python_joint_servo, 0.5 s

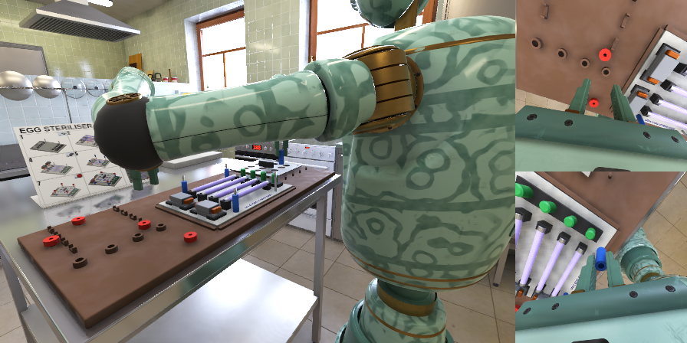R joints 115 29 -105 111 -106 95 -86, 421 -98 157, 0 -1 -100, -69 -72 1, 17. L joints 82 52 -63 89 128 -131 -88, 521 339 149, 0 0 -100, 17 -98 0, 35. Torso joints 339. Base. Camera -42 634 323, 59 -76 -26, -79 -61 -3
right.servo_j([2.010, 0.506, -1.840, 1.940, -1.844, 1.655, -1.504])
right.gripper.move(0.017)
left.servo_j([1.428, 0.907, -1.107, 1.557, 2.238, -2.292, -1.540])
left.gripper.move(0.035)
torso.move(0.339)
base.move(0.000, 0.000, 0.000)

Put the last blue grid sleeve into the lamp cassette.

right.servo_j([1.981, 0.367, -1.808, 1.883, -1.842, 1.649, -1.416])
right.gripper.move(0.000)
left.servo_j([1.428, 0.908, -1.106, 1.556, 2.238, -2.292, -1.541])
